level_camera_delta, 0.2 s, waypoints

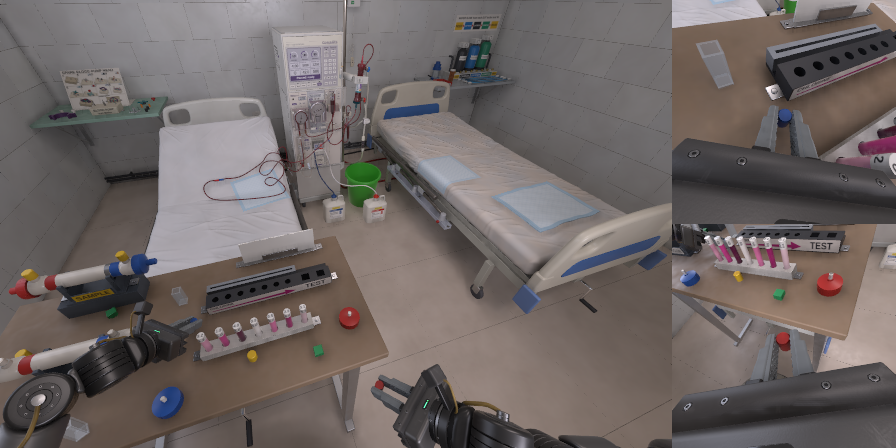R 89 580 174, -63 57 53, 65 0 76, 16. L -374 647 344, 26 62 75, 95 0 -33, 16. Base. Camera 678, 0 66 75, 100 0 0

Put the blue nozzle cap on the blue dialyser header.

R493513587500500500484 L497424477500513500484 B501500500
